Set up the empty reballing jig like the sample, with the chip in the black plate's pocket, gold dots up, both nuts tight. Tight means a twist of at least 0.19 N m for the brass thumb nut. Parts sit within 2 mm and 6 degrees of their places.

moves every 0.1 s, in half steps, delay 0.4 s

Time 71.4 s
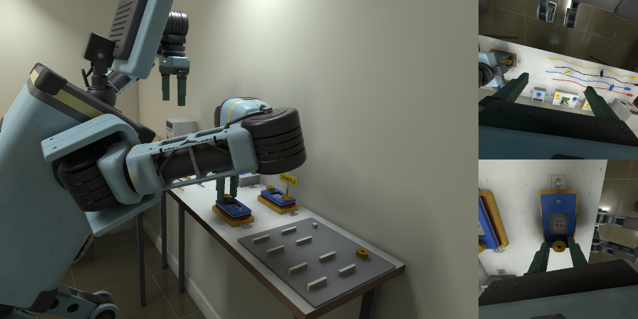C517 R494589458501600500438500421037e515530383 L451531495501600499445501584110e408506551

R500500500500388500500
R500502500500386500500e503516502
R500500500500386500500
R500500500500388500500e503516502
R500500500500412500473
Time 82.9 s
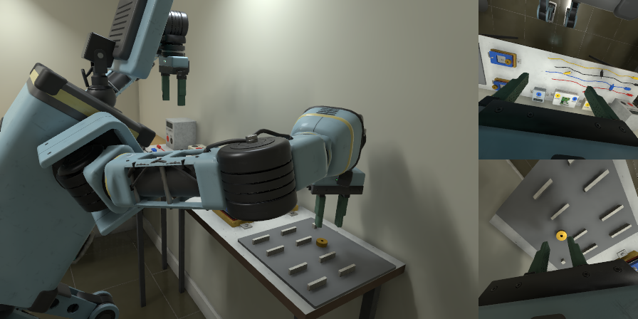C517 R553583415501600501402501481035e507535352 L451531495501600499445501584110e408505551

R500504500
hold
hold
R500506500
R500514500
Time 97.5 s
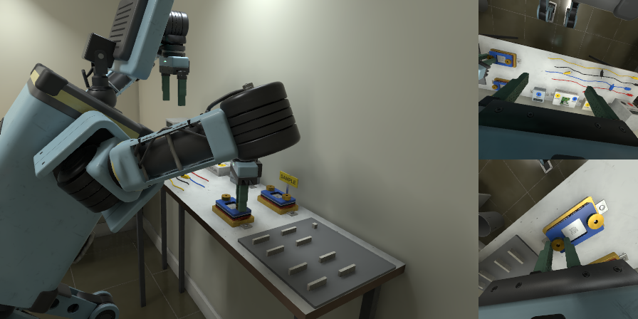C517 R504589442500600500491500600023e507518366 L452531495501600499445501584110e408506551

R500500500500566500500
hold
R500500500500504500500
hold
R500500500500500500510
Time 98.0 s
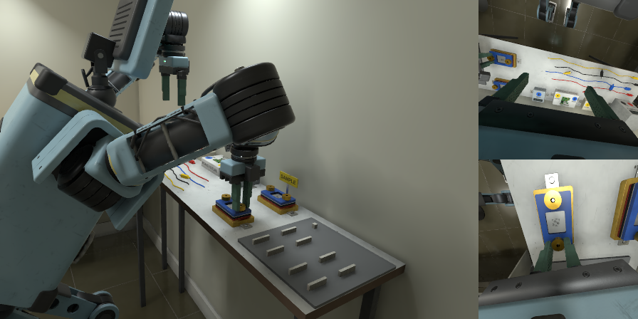C517 R504589442500600500581500558022e505513367 L451531495501600499445501584110e408505551

R500500500500500500508
hold
hold
R500500500500492500500e504508500
R500500500500452500500e508516498
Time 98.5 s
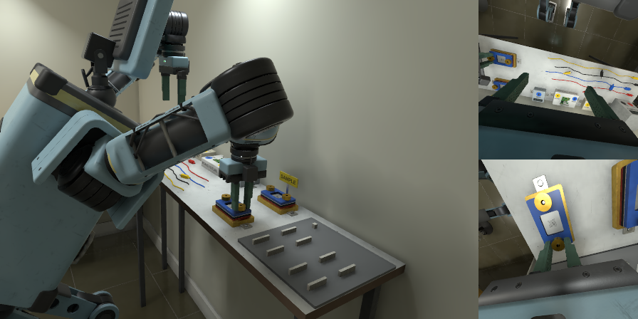C517 R504589442500600500587500549031e504512368 L451531495501600499445501584110e408505551

R500500500500410500503
R500500500500390500500
R500500500500386500500e510524495
R501500498500386500500
R501502498500386500500
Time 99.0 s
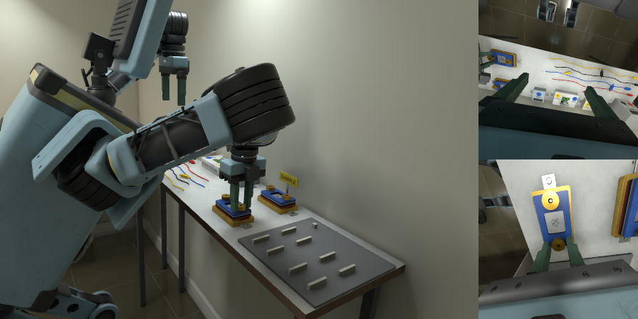C517 R504589442500600500573500568030e505514367 L451531495501600499445501584110e408505551

R500500500500384500500e508520498
R500500500500384500500
R500500500500386500500
R500500500500386500503e507518500
R500500500498386499500
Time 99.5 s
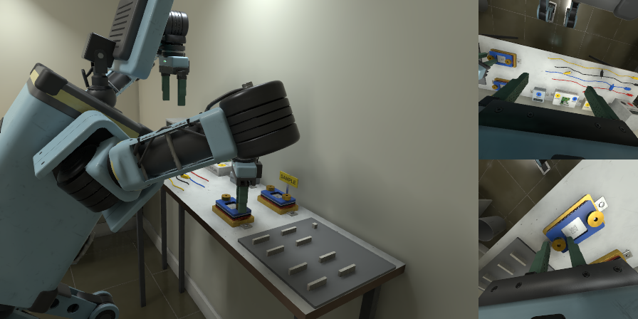C517 R504589442500600500476500597033e507519366 L451531495501600499445501584110e408506551

R503500499498386499500
R500500500500386500500e506516499
R500500500500386500500
R500502500500386500500
R500500500500384500500e506518499
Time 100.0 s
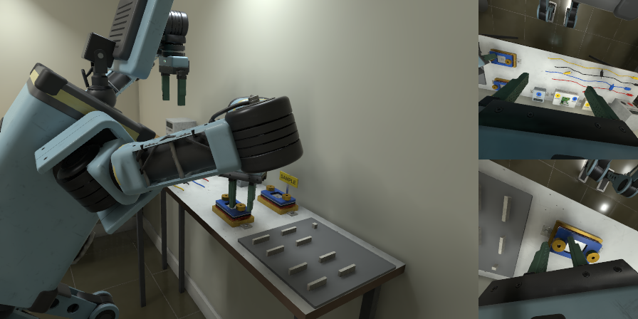C517 R504589442501600499403501525036e509524365 L451531495501600499445501584110e408505551

R500500500500384500500
R501500498500386500503
R501500498498386499500e504514500
R500500500498386499500
R500500500499386502500
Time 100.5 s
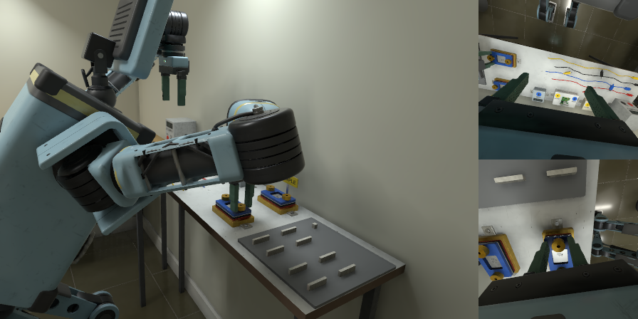C517 R504589442501600500432500427036e511527365 L451531495501600499445501584110e408506551

R500500500499394502480e504512498
R500500500500432500500
hold
hold
R502500497500508500500
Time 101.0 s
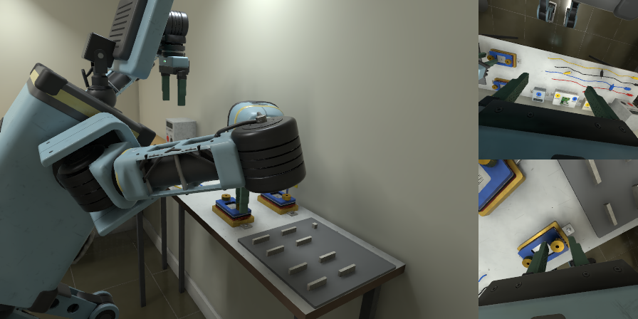C517 R504589442501600499531499405039e512530365 L451531495501600499445501584110e408506551

R502500497500548500500
R502500497500592500500
R502500497500612500500e497490498
R502500497500618500500
R502500497500618500500
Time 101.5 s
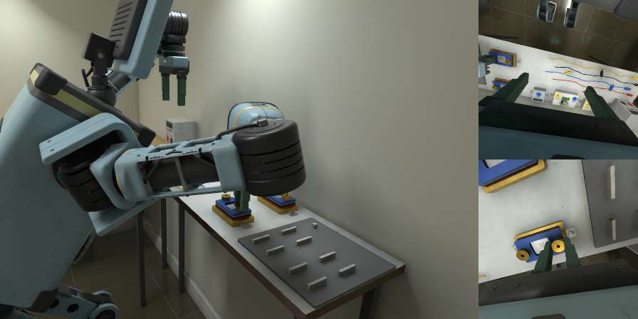C517 R504589443501600500544500410023e512532365 L451531495501600499445501584110e408505551

R501500498498618499500e497488501
R501500498498618499500
R501500498500618500500
R501500498500616500500e496488500
R501500498500616500500
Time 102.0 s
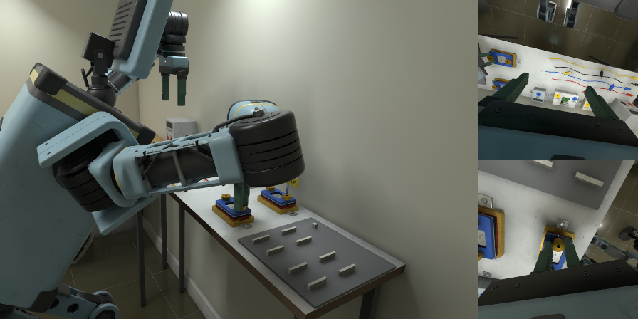C517 R504589442501600500446500416023e511528365 L451531495501600499445501584110e408505551

R503500499500616500500
R503500499500616500500e495486504
R503500499500616500500
R503500499500616500500
R503500499500616500500e493484503
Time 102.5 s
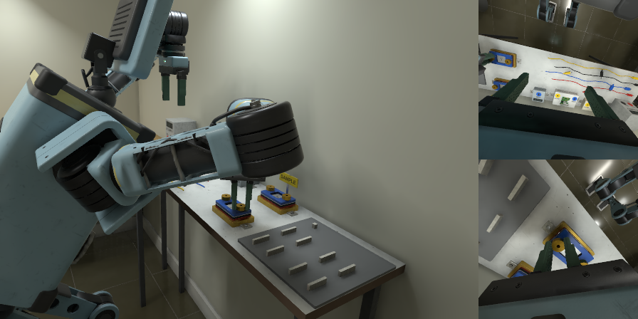C517 R504589442501600500400501507022e510525365 L451531495501600499445501584110e408506551

R503500499500616500500
R503500499500616500500
R503500499498616499500e493482503
R503500499498616499500
R503500499500616500500
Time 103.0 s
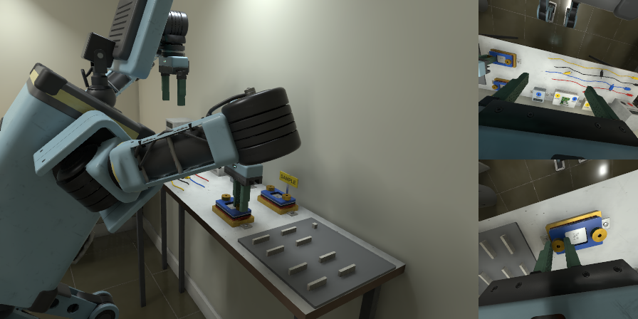C517 R504589442500600500459500591023e508521366 L451531495501600499445501584110e408505551

R503500499500616500500e491480504
R501500498498608499500
R501500498498568499500
R501500498500526500500
hold
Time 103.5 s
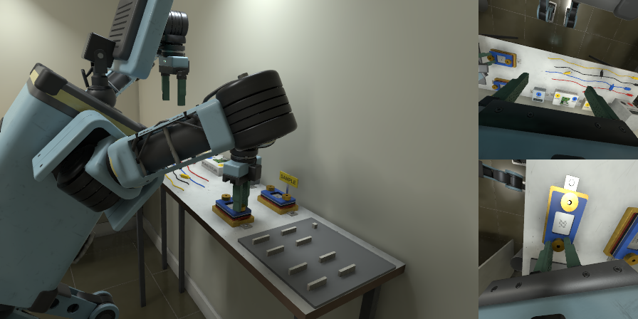C517 R504589442500600500560500580023e506516367 L451531495501600499445501584110e408506551

hold
R501500498500500500510
R501500498500500500508
hold
hold
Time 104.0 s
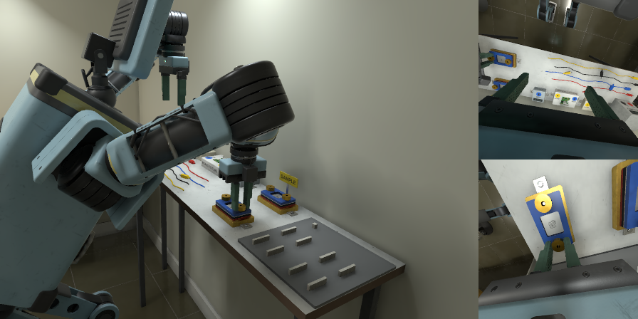C517 R504589442500600500587500549023e505513368 L451531495501600499445501584110e408506551

R500500500500492500500
R500500500500452500500
R500500500500410500500e509520496
R501500498498390499500
R501500498500386500503
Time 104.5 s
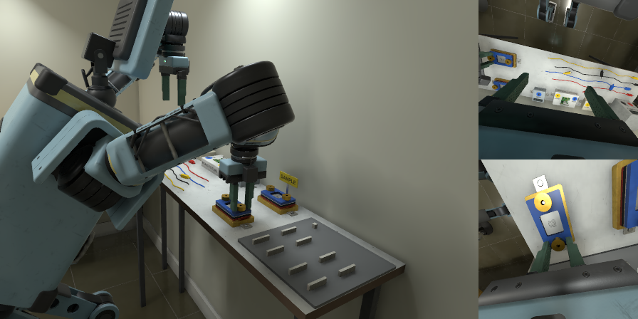C517 R504589442500600500587500549030e505513367 L451531495501600499445501584110e408506551

R500500500500386500500e510522495
R500500500500386500500
R500500500500384500500
R500500500500384500500e508522498
R500500500500386500500
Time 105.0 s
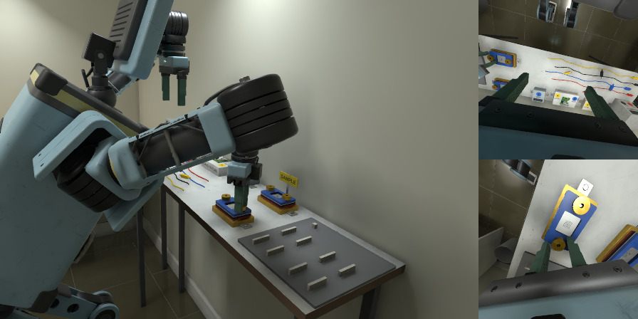C517 R504589442500600500518500598034e507517366 L451531495501600499445501584110e408506551

R501502498500386500503
R500500500498386499500e506514502
R500500500498386499500
R502500501500386500500
R500500500500384500500e505516496
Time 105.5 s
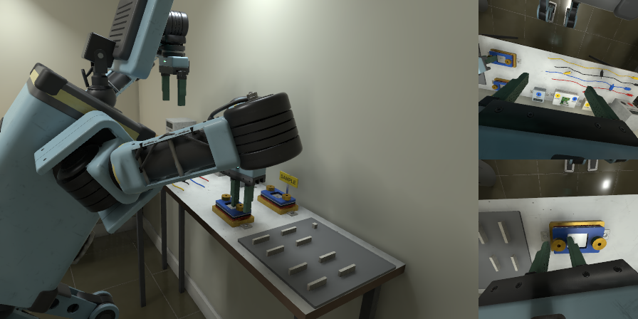C517 R504589442500600500422500563034e509522365 L451531495501600499445501584110e408506551

R500500500500384500500
R501500498499386502500
R502500501500386500500e506516499
R500500500500386500503
R500500500500386500500
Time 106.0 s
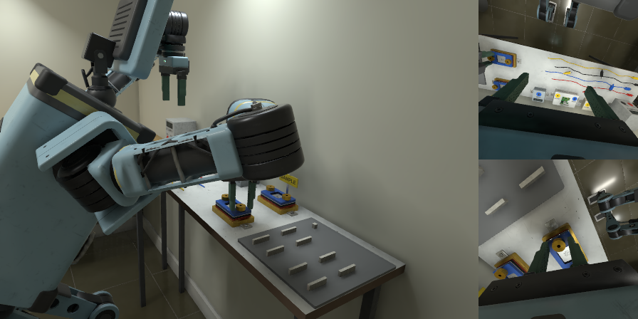C517 R504589442501600500408501462037e510526365 L451531495501600499445501584110e408506551

R500500500500386500500e503512502
R500500500500386500500
R500500500500392500480e504516500
R500500500500432500500
R501502498500476500500
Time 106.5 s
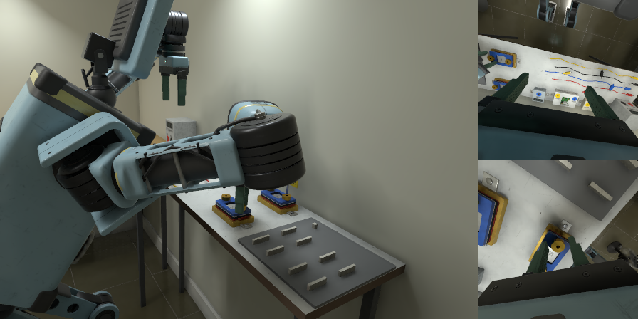C517 R504589442500600500489500401040e511529365 L451531495501600499445501584110e408505551

hold
R502500497498508499500
R502500497498548499500
R502500497500592500500
R500500496500614500500e497492498
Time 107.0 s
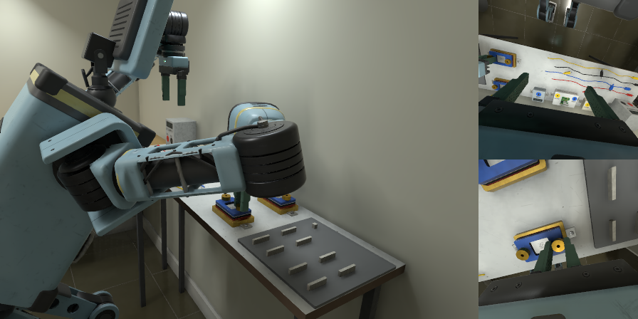C517 R504589443500600500549500413023e512532365 L451531495501600499445501584110e408505551

R500500496500616500500
R501500498498616499500
R501500498498618499500
R501500498500618500500e496490502
R501500498500616500500
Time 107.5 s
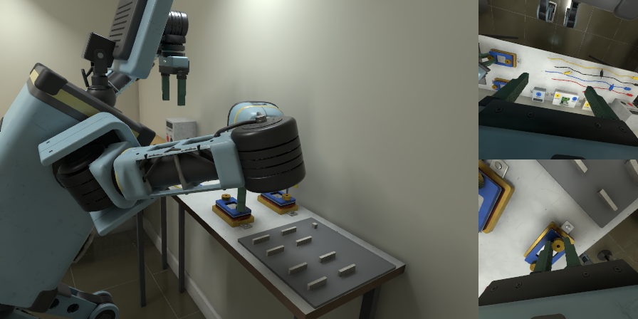C517 R504589442500600500486500401023e512530365 L451531495501600499445501584110e408505551

R501500498500616500500
R501500498500614500500e495486504
R503500499500616500500
R503500499500616500500e496490502
R503500499500616500500
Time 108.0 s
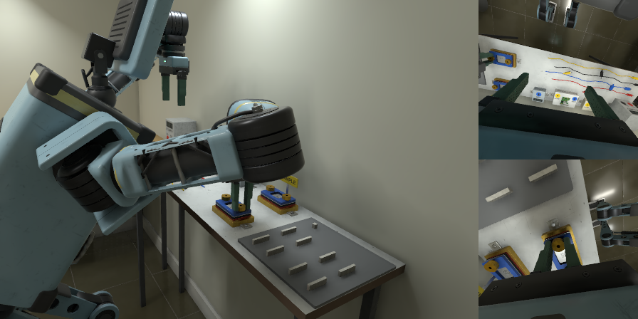C517 R504589442501600500406500466023e510527365 L451531495501600499445501584110e408506551

R503500499500614500500
R503500499498614499500
R503500499498616499500e495484504
R503500499498616499500
R503502499500616500500
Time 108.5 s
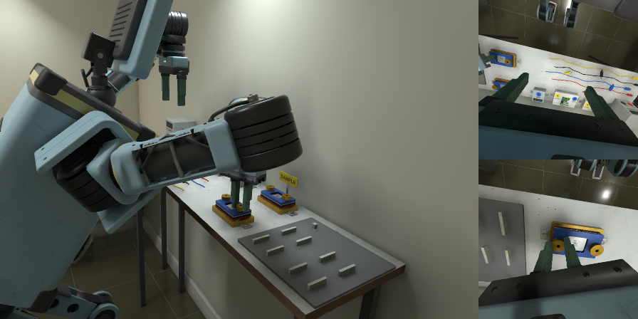C517 R504589442500600500425500566023e509523365 L451531495501600499445501584110e408506551

R503502499500616500500e492482502
R503502499498616499500
R503502499498616499500
R501502498498608499500e492482502
R502500497498566499500
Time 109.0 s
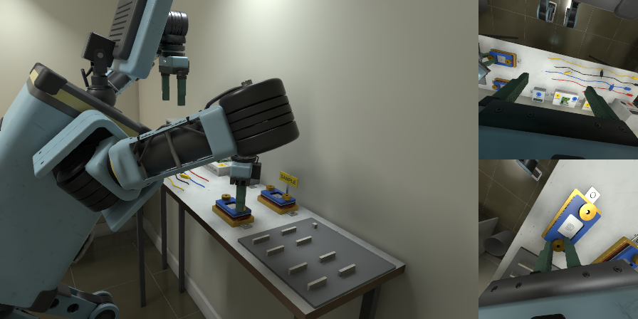C517 R504589442500600500522500598023e507518366 L451531495501600499445501584110e408505551

R502500497500524500500
hold
hold
R501500498498500499510
R501500498498500499508
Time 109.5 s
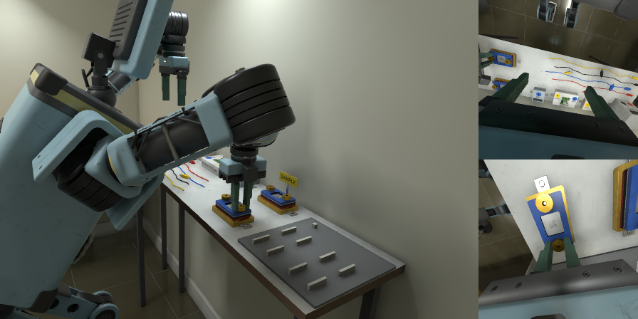C517 R504589442500600500587500550023e505514367 L451531495501600499445501584110e408506551

hold
hold
R500500500500474500500
R500500500500430500500
R501502498500398500500
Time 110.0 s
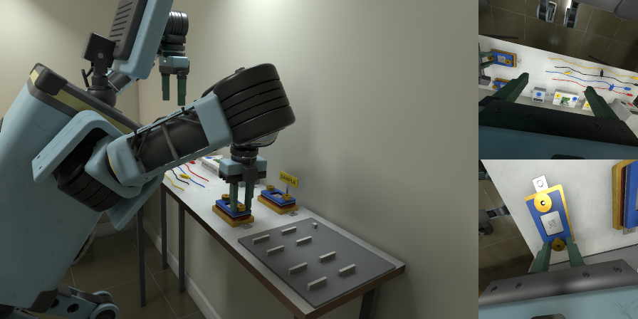C517 R504589442500600500587500549031e505514367 L451531495501600499445501584110e408506551

R501500498500388500500e510522495
R500500500500388500503
R500500500500388500500e509522496
R500500500500386500500
R500500500500386500500
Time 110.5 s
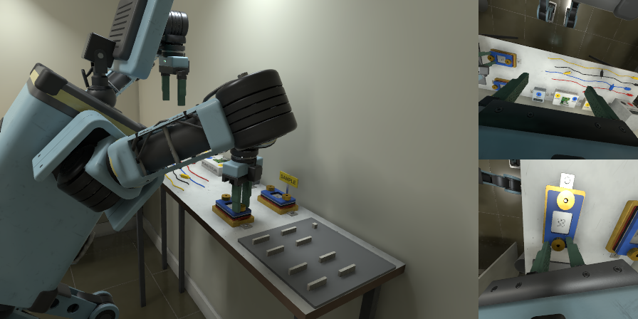C517 R504589442500600500549500587031e506515367 L451531495501600499445501584110e408506551

R500500500500388500500e507518497
R500500500500388500500
R501500498500386500500
R500500500500386500500e507518500
R500500500500388500503
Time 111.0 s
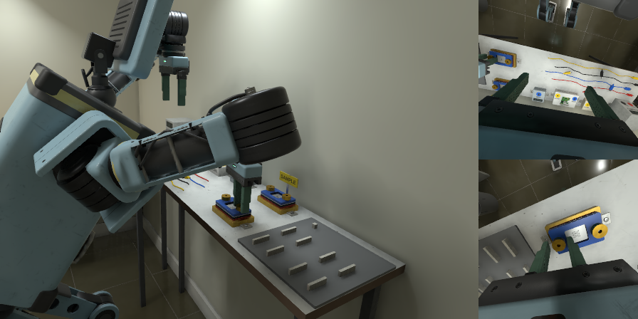C517 R504589442501600500448501585034e508521366 L451531495501600499445501584110e408505551

R503500499498388499500
R502500501500386500500e504514500
R500500500500386500500
R501502498500386500500
R500500500500386500500e506516499
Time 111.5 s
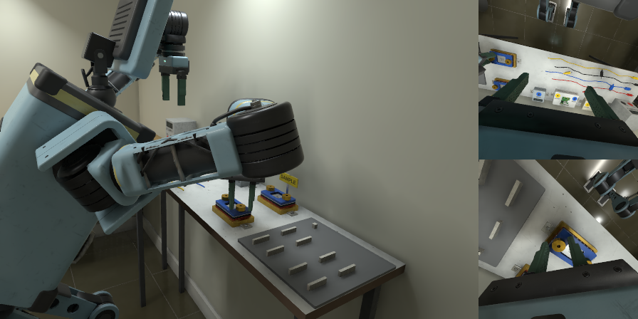C517 R504589442500600500400500497037e510525365 L451531495501600499445501584110e408505551

R500500500500388500500
R500500500500388500500
R500500500500388500503e503512502
R500500500500386500500
R500500500500386500500
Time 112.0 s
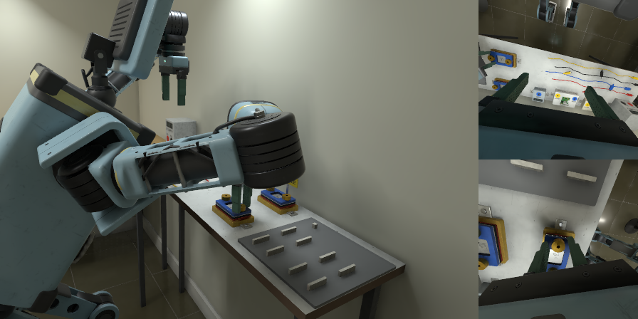C517 R504589442501600500454500411037e511529365 L451530495501600499445501584110e408505551

R500500500500388500500e503510499
R500500500500388500500
R500500500500386500500e503514502
R500500500500412500473
R500500500500456500500
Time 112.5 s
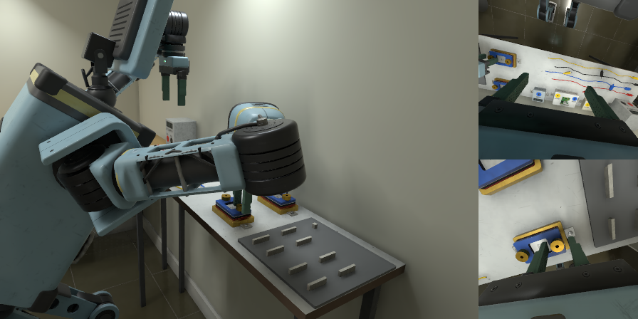C517 R504589442500600500555500416040e512531365 L451531495501600499445501584110e408505551

R500500500
hold
hold
hold
R504500498500548500500
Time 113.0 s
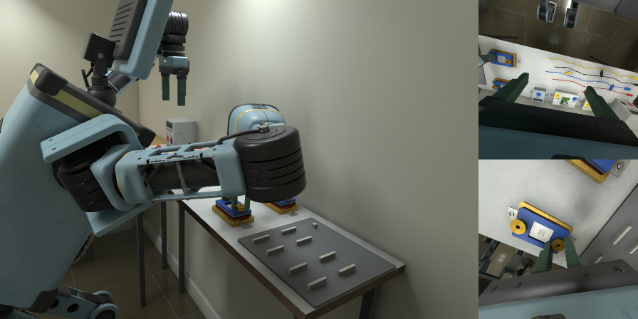C517 R504589442500600500597500474022e513534365 L451531495501600499445501584110e408506551

R504500498500594500500e498496499
R504500498498612499500
R504500498498614499500
R504500498498614499500e497488501
R504500498498614499500
R504500498498614499500
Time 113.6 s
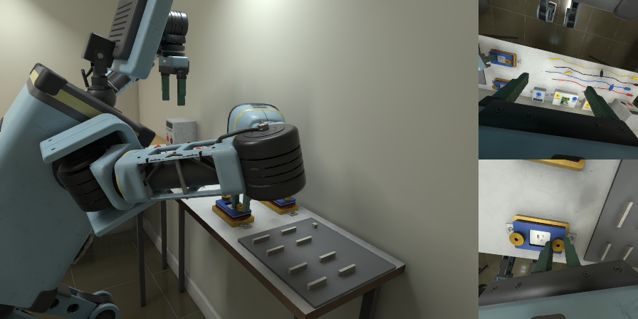C517 R504589442500600500577500436022e512533365 L451531495501600499445501584110e408506551

R504500498498614499500e497490501
R504500498498614499500
R505500496498614499500
R505500496498614499500e497488498
R505500496498614499500
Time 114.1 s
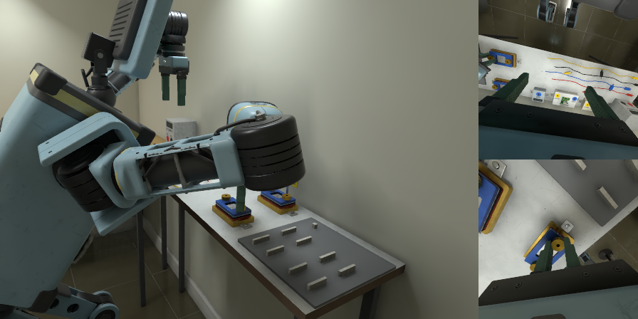C517 R504589443500600500484500401022e511530365 L451531495501600499445501584110e408505551

R504500498498614499500
R502500497498614499500e497490501
R502500497500614500500
R502500497500614500500
R502500497498612499500
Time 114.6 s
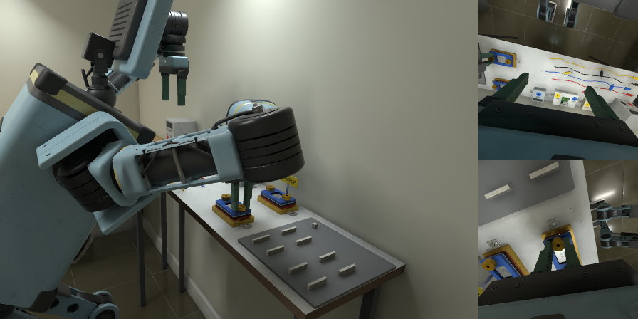C517 R504589443501600500407500463022e511527365 L451531495501600499445501584110e408505551

R502500497500612500500e494486501
R502500497500614500500
R499500497499612502500
R499500497499598502500e494488501
R499500497500582500500
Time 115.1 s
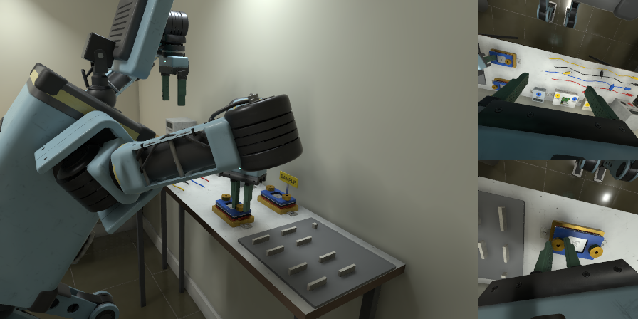C517 R504589443501600500420501560022e509523366 L451531495501600499445501584110e408506551

R499500497500572500500
R499500497500572500500
R498500499500572500500e496490502
R500500500500568500500
R500500500499546502500
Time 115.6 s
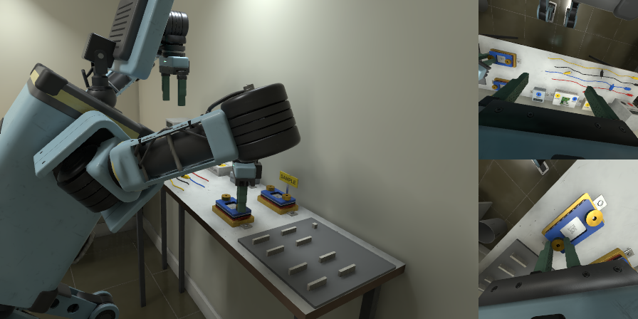C517 R504589442501600500496500600022e508520366 L452531495501600499445501584110e408506551

hold
hold
R500500500500504500513
hold
hold
